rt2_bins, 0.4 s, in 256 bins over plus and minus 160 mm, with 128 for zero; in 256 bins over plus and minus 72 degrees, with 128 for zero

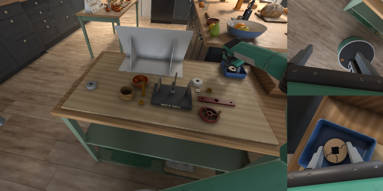R 711 -736 33, 10 -56 -82, -98 -18 0, 57. L 436 419 191, 0 0 -100, 0 -100 0, 110. Base. Camera 133 -17 528, 68 -14 -72, -21 -98 0

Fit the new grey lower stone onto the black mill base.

0 127 128 128 128 128 128 89 128 128 128 128 128 128 0 128 128 128
